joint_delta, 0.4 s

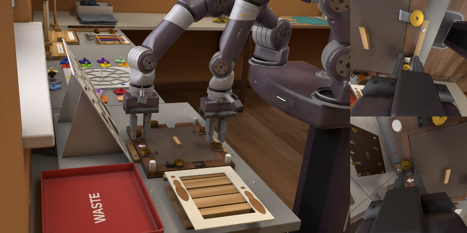R joints -19 54 17 61 0 48 110, 549 -21 47, 0 0 -100, -100 1 0, 27. L joints -28 17 41 104 0 18 -62, 336 41 47, -1 1 -100, -100 1 1, 27. Torso joints 673. Base. Camera 804 1054 549, -30 -88 -37, -95 29 6

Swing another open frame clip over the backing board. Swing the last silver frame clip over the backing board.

R500508503497500491500500 L500513506492500487500500 B500500500
